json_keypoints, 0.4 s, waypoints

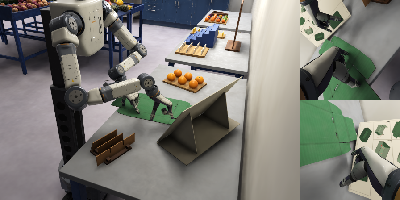R 554 -219 916, 5 -26 -96, 83 56 -10, 72, tips 15 -13 123, 15 106 124, 6 44 75, -10 40 66, -22 39 60. L 349 -93 862, 5 12 -99, -89 46 1, 73, tips 16 12 122, 15 -108 123, 6 -44 74, -10 -40 66, -22 -39 60. Base. Camera 700 -1262 1624, -17 85 -50, 97 22 4
{"right": {"points": [547.4, -188.0, 1031.6, 515.7, -244.6, 920.6, 591.8, -193.4, 911.1], "thumb": [15.4, -12.5, 122.9], "index": [15.3, 105.5, 123.8], "middle": [6.4, 43.9, 74.5], "ring": [-9.9, 40.2, 66.4], "little": [-21.7, 39.5, 59.5]}, "left": {"points": [342.5, -107.5, 981.5, 307.8, -71.6, 862.8, 390.3, -114.9, 862.1], "thumb": [16.2, 12.4, 121.9], "index": [14.7, -107.6, 122.8], "middle": [6.4, -43.9, 74.5], "ring": [-10.0, -39.7, 66.4], "little": [-21.6, -38.7, 59.6]}, "base": [0.0, 0.0, 0.000]}

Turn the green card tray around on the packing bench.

{"right": {"points": [548.6, -188.5, 1030.5, 517.3, -245.7, 919.5, 593.4, -193.6, 910.0], "thumb": [14.5, -12.1, 123.5], "index": [15.4, 105.5, 123.9], "middle": [6.4, 43.9, 74.4], "ring": [-9.7, 40.5, 66.8], "little": [-21.3, 38.7, 60.2]}, "left": {"points": [342.1, -104.0, 969.7, 315.1, -71.2, 850.9, 383.9, -107.3, 850.7], "thumb": [18.0, 7.5, 123.6], "index": [16.6, -106.5, 122.8], "middle": [6.4, -43.9, 74.4], "ring": [-10.5, -39.5, 66.8], "little": [-20.5, -38.4, 59.9]}}
